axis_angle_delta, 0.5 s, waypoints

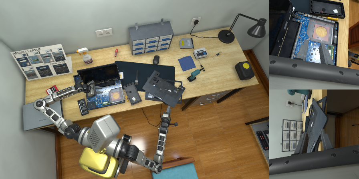R 501 -407 54, 96 -1 -27, -25 -41 -88, 33. L 443 197 117, 38 -60 -70, -84 -54 0, 30. Base. Camera 42 -241 1511, 34 11 -93, 33 -94 1

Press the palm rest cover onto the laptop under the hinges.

right position: -0.2 -1.0 -3.4; rotation: 0.81 -0.55 -0.20 28.2
base: 0.0 0.0 0.0
